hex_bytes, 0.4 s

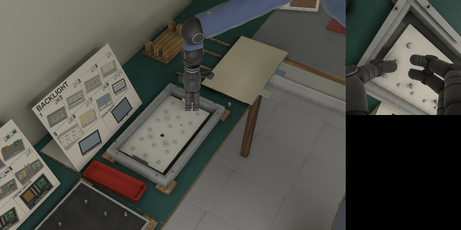R 77 1232 1204, 1 100 0, 4 0 -100, 21, tips 0 -23 158, 15 21 160, -15 21 160. Base. Camera 1304, 0 74 68, 100 0 0

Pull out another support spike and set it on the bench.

44D9248008047F6D82DCC800800800800800800800800800800800800
